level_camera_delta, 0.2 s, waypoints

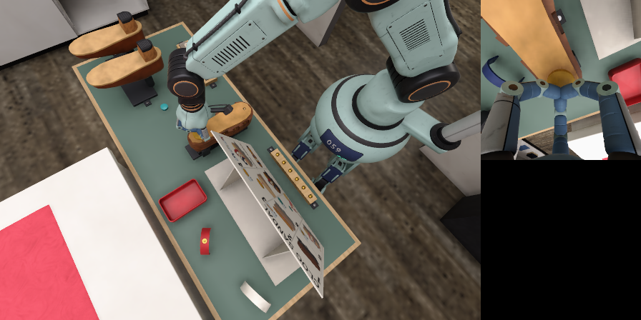R -86 627 324, 0 100 0, -42 0 -91, 0, tips 0 -8 129, 6 3 129, -6 3 129. Base. Camera 746, 7 94 35, 100 -7 0

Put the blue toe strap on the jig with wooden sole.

R498475506500501499511t500483511i512508509m488507508 B500500500
